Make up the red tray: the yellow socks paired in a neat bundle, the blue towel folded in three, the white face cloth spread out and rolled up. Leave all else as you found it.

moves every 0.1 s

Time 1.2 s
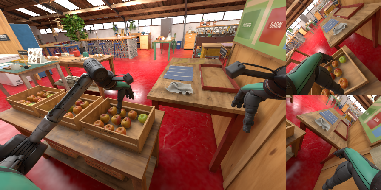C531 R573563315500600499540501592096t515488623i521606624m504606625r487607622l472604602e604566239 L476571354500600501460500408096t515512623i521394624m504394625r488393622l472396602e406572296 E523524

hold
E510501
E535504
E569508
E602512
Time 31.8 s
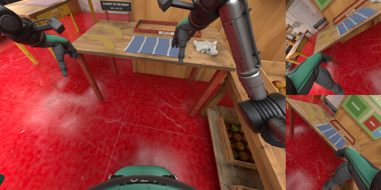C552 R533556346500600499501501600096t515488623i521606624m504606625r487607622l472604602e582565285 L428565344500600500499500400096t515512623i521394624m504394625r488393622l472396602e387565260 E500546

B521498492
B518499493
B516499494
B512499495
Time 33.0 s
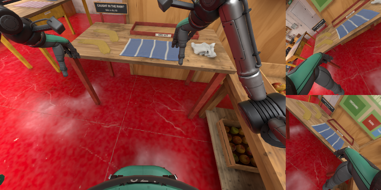C551 R533556346500600500501500600096t515488623i521606624m504606625r487607622l472604602e583565286 L428565344500600500499500400096t515512623i521394624m504394625r488393622l472396602e388565261 E500546

B514512498
B516514497
B518515497
B520517496
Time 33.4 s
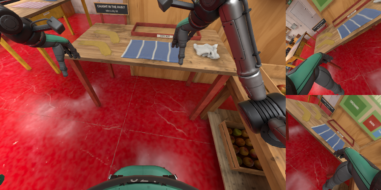C551 R533556346500600500501500600096t515488623i521606624m504606625r487607622l472604602e584565285 L428565344500600500499500400096t515512623i521394624m504394625r488393622l472396602e388565261 E500546

B523519496
B525521495
B527523496
B529525495
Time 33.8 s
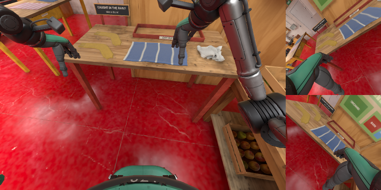C551 R533556346500600500501500600096t515488623i521606624m504606625r487607622l472604602e584565285 L428565344500600500499500400096t515512623i521394624m504394625r488393622l472396602e388565260 E500546

B531526495
B533527494
B535529494
B537531493
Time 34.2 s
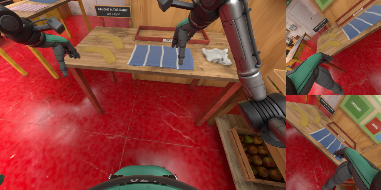C551 R533556346500600500501500600096t515488623i521606624m504606625r487607622l472604602e584565284 L428565344500600500499500400096t515512623i521394624m504394625r488393622l472396602e389565260 E500546

B538532493
B539533493
B540534493
B542535493
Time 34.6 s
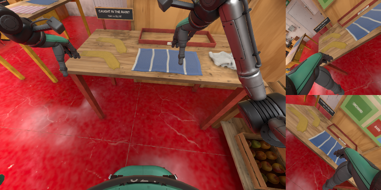C551 R533556346500600500501500600096t515488623i521606624m504606625r487607622l472604602e584565284 L428565344500600500499500400096t515512623i521394624m504394625r488393622l472396602e389565260 E500546

B543535493
B544536493
B544537492
B545538492
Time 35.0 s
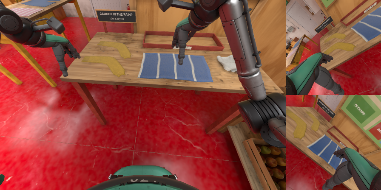C552 R533556346500600500501500600096t515488623i521606624m504606625r487607622l472604602e585565284 L428565344500600500499500400096t515512623i521394624m504394625r488393622l472396602e389565259 E500546

B545538492
B546538492
B546538492
B546538492
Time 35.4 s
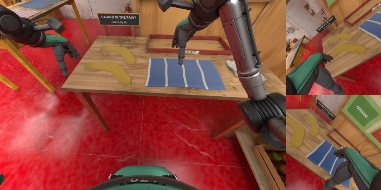C551 R533556346500600500501500600096t515488623i521606624m504606625r487607622l472604602e585565284 L428565344500600500499500400096t515512623i521394624m504394625r488393622l472396602e389565259 E500546

B545538492
B545538492
B545538492
B545537493
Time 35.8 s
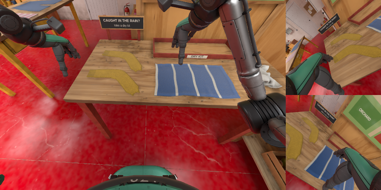C551 R533556346500600500501500600096t515488623i521606624m504606625r487607622l472604602e585565284 L428565344500600500499500400096t515512623i521394624m504394625r488393622l472396602e389565260 E500546

B544537493
B543536493
B542535492
B541534493
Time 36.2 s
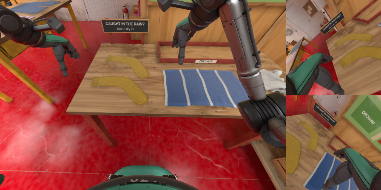C552 R533556346501600500501500600096t515488623i521606624m504606625r487607622l472604602e585565284 L428565344500600500499500400096t515512623i521394624m504394625r488393622l472396602e389565259 E500546

B540533493
B538532493
B537531493
B535530494
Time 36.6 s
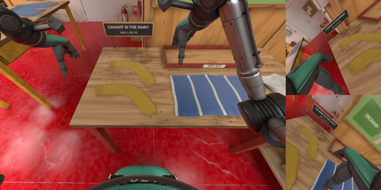C552 R533556346500600500501500600096t515488623i521606624m504606625r487607622l472604602e584565284 L428565344500600500499500400096t515512623i521394624m504394625r488393622l472396602e389565260 E500546

B534528495
B531526495
B530525495
B528523495
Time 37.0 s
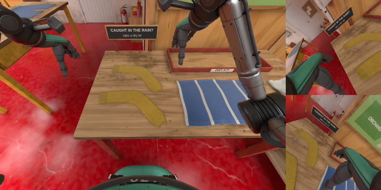C552 R533556346500600500501500600096t515488623i521606624m504606625r487607622l472604602e584565285 L428565344500600500499500400096t515512623i521394624m504394625r488393622l472396602e389565260 E500546

B526522495
B523520496
B521518496
B519516497
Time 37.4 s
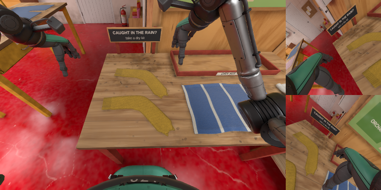C552 R533556346501600499501500600096t515488623i521606624m504606625r487607622l472604602e584565285 L428565344500600500499500400096t515512623i521394624m504394625r488393622l472396602e389565261 E500546

B517514497
B515512497
B512510498
B509508498
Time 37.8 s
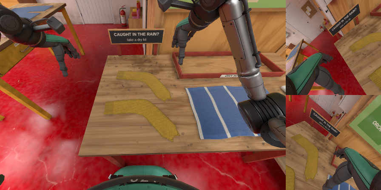C552 R533556346501600499501501600096t515488623i521606624m504606625r487607622l472604602e583565285 L428565344500600500499500400096t515512623i521394624m504394625r488393622l472396602e388565261 E500546

B506506499
B504503499
hold
hold
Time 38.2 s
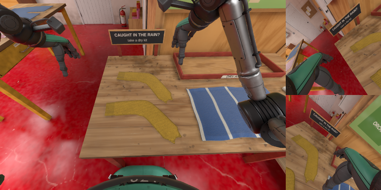C552 R533556346501600500501500600096t515488623i521606624m504606625r487607622l472604602e583565286 L428565344500600500499500400096t515512623i521394624m504394625r488393622l472396602e388565262 E500546

hold
hold
hold
hold
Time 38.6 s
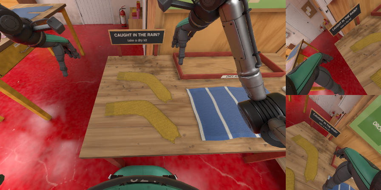C551 R533556346500600500501500600096t515488623i521606624m504606625r487607622l472604602e583565286 L428565344500600500499500400096t515512623i521394624m504394625r488393622l472396602e388565262 E500546

hold
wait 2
Li501500500r500508501l500501501
Li502500500m501500500r500538496l502520507
Li502500500m502500500r502563471l505552498
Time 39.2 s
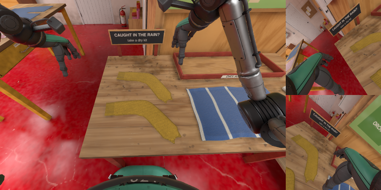C551 R533556346500600500501500600096t515488623i521606624m504606625r487607622l472604602e583565286 L428565344500600500499500400096t515512623i522395624m505394625r487420621l473409608e387565262 E500546

Lr502553450l507562471
Lr502526452l505540452
Lr501504474l502513463
Ll500500483
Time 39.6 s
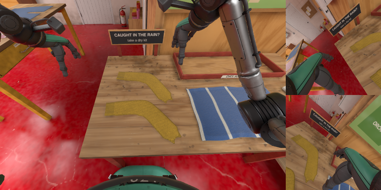C551 R533556346500600500501500600096t515488623i521606624m504606625r487607622l472604602e583565286 L428565344500600500499500400096t515512623i523394624m506394625r490460568l478462563e387565262 E500546

Lr500499497
Lr500500498l500499497
Ri501500500r500492501l500499501
Ri502500500m501500500r500462496l502480507
Rm502500500r502437471l505448498
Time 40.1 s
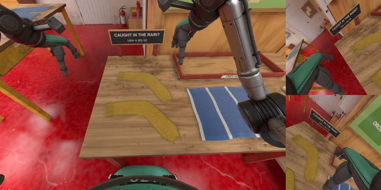C551 R533556346500600500501500600096t515488623i522605624m504606625r487592623l472599605e583565286 L428565344500600500499500400096t515512623i523394624m506394625r490460566l478461559e387565262 E500546

Ri502500500m502500500r502447450l507438471 Ll501500500
Rr502475452l505460452
Rl502487464
Rl500500483
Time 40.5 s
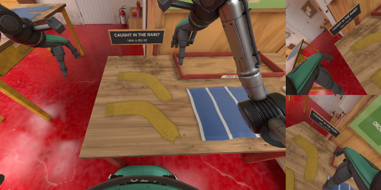C551 R533556346500600500501500600096t515488623i524605624m506606625r489540569l479538565e583565286 L428565344500600500499500400096t515512623i523394624m506394625r490460566l479461560e387565262 E500546

hold
R500504500500499500500t500502501i500497501m500499500r501500498l501501497 L504503504500502500500t500498501i500503501m500501500
R499512500500496500500t500510503i499493502m500495501r501500497l501500497e512500494 L511510512500506500500t500490503i500507502m500505501r500500498l500500499
R499519500500494500500t500504501i500496501m500495500r500500499l500500499e517501490 L517515518500510500500t500496501i501504501m500505500r500499500l500501500
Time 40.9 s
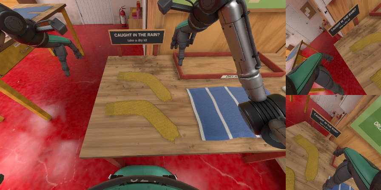C551 R532558346501600500498500600096t515491624i524602625m506605626r490540566l479539560e585566285 L429567346500600500495500400096t515509624i523398625m506395626r490460566l479461559e389565263 E500546

R500521501500494500500t500505501m500499500 L519517520500511500500t500495501i500502500m500501500r500500501
R500521501500494500500t500515502i500494501m500495500r500500499l500501499 L519516520500511500500t500486502i500506501m500505500r500500499l500500499
R499520500500494500500t500501500i500498500m500496500r500500501l500501500 L519517519500510500500t500499500i500502500m500504500r500500501l500499500
R498520499500494500500t500500499i500497500 L519517519501510500500t500500499i500503500
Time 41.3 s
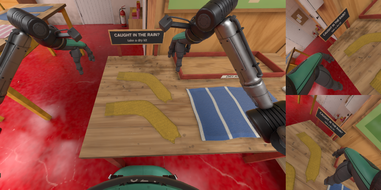C551 R532567346501600499490501599081t515502626i524596626m506599626r490540565l478539559e589568280 L437574355499600500480499402081t515498626i523403626m506401626r490460565l478461559e394568269 E500546

R499520500500494501500t500497500i500502500r500500501 L518517519501510500500t500503500i500499500r500500501
R499521500500494501500t500513501i500494501m500493500r500500498l501500499 L518516520501511500500t500486501i500506501m500507500r500500498l501500499
R499521501500494500500t500499499i500500499m500498500r500500499l501500500 L518516520500511499500t500500499i500500499m500502499r500500499l501501500
R499521500500494500500t500501498i500495499m500496500r500500501 L519517520500510499500t500498498i500501499m500504500
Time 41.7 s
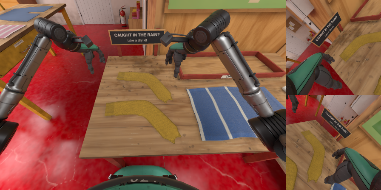C551 R531576347500600499481501598074t515505626i524594627m506594626r490540565l479539559e591572276 L445581363500600500465500406073t515494626i523407626m506406625r490460565l479461559e400569274 E500546

R500520500501494500500t500495498i500500499m500496500r500500501 L518517519501510500500t500505498i500500499m500504500r500500501l500500501
R499520500501494500500t500502500i500497500 L518516519501510500500t500498499i500504500m500505500
R499520500500494500500t500505500i500496500m500495500 L518516519501510500500t500496500i500505500m501505500
R499521500500494500500m500495500 L518516520501510500500t500494500i500505500m501505500
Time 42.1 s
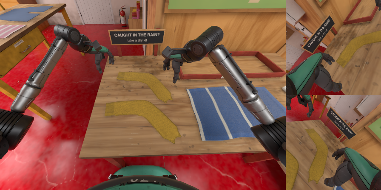C551 R531584347500600500472500596072t515503625i524591626m506590626r490540566l479539559e593575272 L453588371500600500452500412072t515496624i523409625m506411625r490460566l479461560e407570280 E500546

R499521500500494500500i500497500m500495500 L518517520500511500500t500495500i500504500m500505500
R499520501500494500500t500504500i500496500m500495500 L519516520500511500500t500495500i500505500m500505500
R499520501500494500500t500504500i500496500m500496500 L518516519501510500500t500496500i500505500m500504500
R499520500500494501500t500504500i500496500m500495500 L518516519501510500500t500495500i500505500m500505500
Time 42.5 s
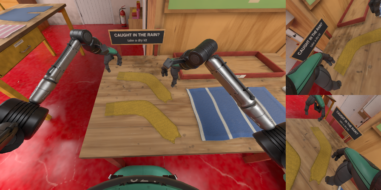C551 R531593347501600500464501593061t515508625i524586626m506584626r490540566l479539559e594577268 L460595379500600500439499421060t515490624i523415625m506417625r490460566l479461560e416568286 E500546

R499520500500494501500t500504500i500496500 L518516520501510500500t500496500i500505500
R499520500500494500500t500504500i500496500m500495500 L518516520500510500500t500496500i500505500m500505500
R499521500500494500500t500504500i500496500 L518517520500510500500t500496500i500505500
R500516500501496500500t500504500i500495500 L514513516501508500500t500494500m500503500r500500499l500500499
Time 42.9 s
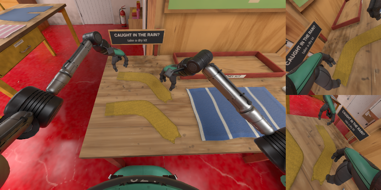C551 R530601347500600499456500590052t515513625i523581626m506578626r490540566l479539559e595579265 L468602388500600499428499431049t515485624i523421625m506422625r490460566l479461560e427563293 E500546

R501509500501498500500t500504500i500498500m500497499 L507506507501504500500t501480497i500509499m500509498r500500497l500500498
R500501500t501516498i500492499m500491498r500500498l500500498 Lt500499500i500502500m500501500r499500500l501500500
Rt500501500i500498500m501500500r500501500l500499500 L499499499t499505500i500499500m500498500r500500501l500500501
Rr500500501 Lt499510501
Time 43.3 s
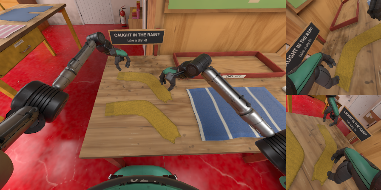C551 R530603347500600500454500589035t516523624i523575625m506572624r490540565l479539558e595579265 L470603389500600500425500434039t515479624i523425625m506425625r490460565l479461559e430562295 E500546

Rr500500501l500500501
R500502500 L500502500
R499514500 L500515497
R499527500 L500527494
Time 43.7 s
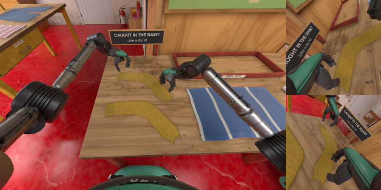C551 R530605347500600500454500589045t515517625i523577626m507577625r490540566l479539559e595580264 L470606389500600500425500434045t515483624i523423625m506423625r490460566l478461560e430562294 E500546

R499529500 L500529494
R500523501 L500522497
R499518500 L500517499
R500515500 L500514499
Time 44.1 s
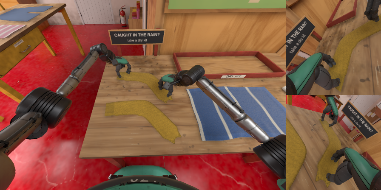C551 R530616347500600500454500589045t515517625i523577626m507577625r490540566l479539559e594582261 L470616388500600500425500434045t515483624i523423625m506423625r490460566l478461560e431566292 E500546

R500508499500500500500 L500508499
hold
R500500500
L499502500i501500500
hold
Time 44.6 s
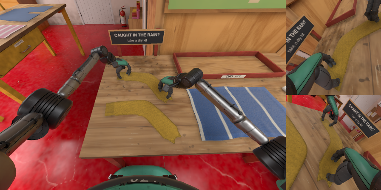C551 R530618347500600500454500589045t515517625i523577626m507577625r490540566l479539559e594583261 L470618388500600500425500434045t515483624i524423625m506423625r490460566l478461560e432567292 E500546

Lm500500501
hold
R500502500
R500505500 Lt500500501
hold
